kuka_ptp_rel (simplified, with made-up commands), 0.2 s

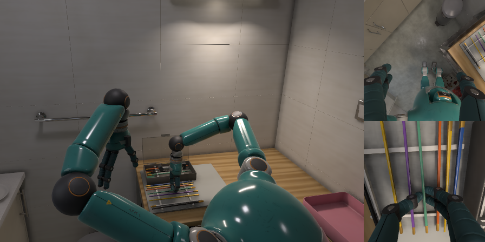R joints 136 89 -114 114 102 -70 92, 476 -308 29, 1 0 -100, 70 -72 0, 2, tips 0 -11 146, 12 8 147, -12 9 147. L joints 146 62 -66 95 -56 115 -15, 422 123 339, 0 0 -100, 0 -100 0, 126, tips 0 75 145, 12 -74 147, -12 -74 147. Torso joints 355. Base. Camera -146 742 806, 46 -82 -33, -87 -50 2

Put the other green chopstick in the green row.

R: PTP_REL {A1 0.98, A2 0.53, A3 0.78, A4 -0.03, A5 0.84, A6 -1.64, A7 -0.30}
R: GRIP(0.0)
R: SET_thumb({thumb_x 0.0, thumb_y 2.3, thumb_z -0.4})
R: SET_index({index_x 0.0, index_y -1.5, index_z 0.5})
R: SET_middle({middle_x 0.0, middle_y -2.2, middle_z 0.5})
L: PTP_REL {A1 0.01, A2 0.02, A3 0.02, A4 0.05, A5 0.03, A6 0.00, A7 0.04}
